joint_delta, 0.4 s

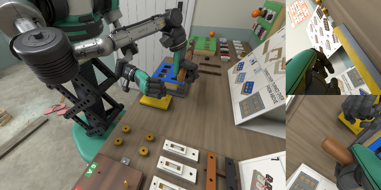R joints 81 31 -74 94 52 -81 -122, 630 -85 927, 91 5 -42, -42 0 -91, 0, tips 16 64 96, 21 42 64, 5 40 62, -9 36 61, -19 32 60. L joints 33 7 -68 98 -50 -57 -12, 522 -105 873, 93 35 -12, -36 93 0, 3, tips 17 -34 107, 18 -60 108, 6 -43 74, -10 -40 66, -22 -39 60. Torso joints 224. Base. Camera 604 -530 1185, -31 72 -62, 92 39 -2

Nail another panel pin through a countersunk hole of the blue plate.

R500498503489507501497500t506516475i500499500m502496502r499502492l501500498 L485499489433444542577501t500500500i500500499m500500501l500500500 B500500500
